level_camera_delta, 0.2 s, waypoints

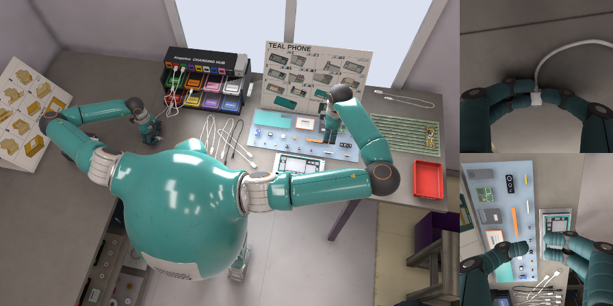R 257 1155 674, -1 100 -1, -21 -1 -98, 18, tips 0 -18 129, 12 17 130, -12 17 131. L -455 1346 809, 10 99 -5, 39 1 92, 9, tips 0 14 128, 12 -10 130, -12 -13 130. Base. Camera 1348, -8 88 47, 100 9 0

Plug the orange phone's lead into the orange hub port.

R500500500500500500501t500500500i500500500m500500500 L501505500502499505509t500504501i500493500m500497501 B500500500
